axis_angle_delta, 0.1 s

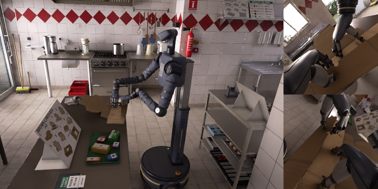R 515 -125 895, 2 1 -100, 16 99 2, 96, tips 16 -11 123, 21 106 124, 5 111 124, -13 107 122, -28 104 102. L 461 -12 931, 27 -7 -96, -94 22 -28, 19, tips 17 -30 123, 21 -63 124, 4 -64 124, -12 -61 121, -28 -63 109. Base. Camera 538 1677 1740, -14 -91 -38, -99 14 3

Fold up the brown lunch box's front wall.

right position: -0.3 -0.3 -0.9; rotation: -0.67 0.64 0.37 1.4; gripper: 8.9; thumb: 0.0 -0.1 0.0; index: 0.0 0.0 0.0; middle: 0.3 -1.0 0.3; ring: 0.0 0.0 0.0; little: 0.0 0.0 0.0
left position: -0.6 -0.6 0.6; rotation: 0.41 0.83 0.38 1.2; gripper: 1.8; thumb: -0.1 0.0 0.1; index: 0.0 0.0 0.1; middle: 0.0 0.0 0.1; ring: 0.0 -0.1 0.0; little: 0.0 -0.1 0.1
base: 0.0 0.0 0.0
